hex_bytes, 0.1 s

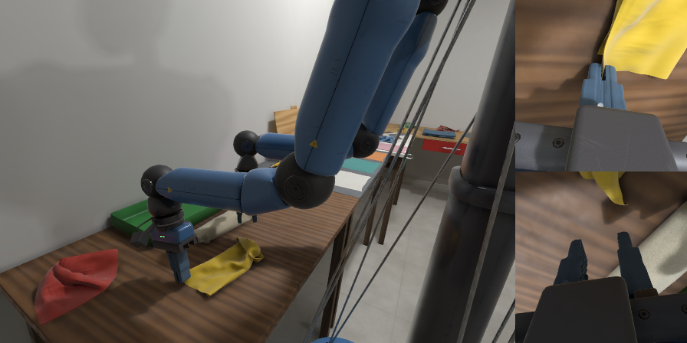R -15 390 722, 3 100 -5, -99 3 -13, 34. L -156 432 514, 21 97 -14, 81 -25 -52, 3. Base. Camera 456, 1 32 95, 100 -4 0

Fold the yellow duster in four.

8037FB7FB7F87FA8F2A37800800800800800800F92800800800
